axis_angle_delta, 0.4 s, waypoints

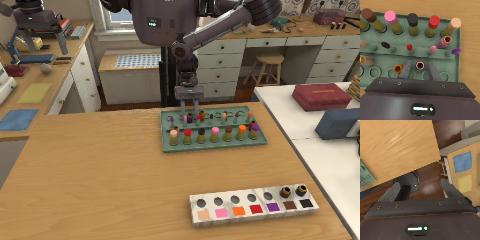R 446 -323 1183, 0 0 -100, 0 -100 0, 110. L 391 168 920, 46 14 -88, 29 -96 0, 41. Base. Camera 1072 242 1500, -74 -13 -66, -18 98 1

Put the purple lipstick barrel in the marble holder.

right position: -0.1 0.0 0.0
left position: 0.0 0.0 0.0; gripper: 0.1
base: 0.0 0.0 0.0
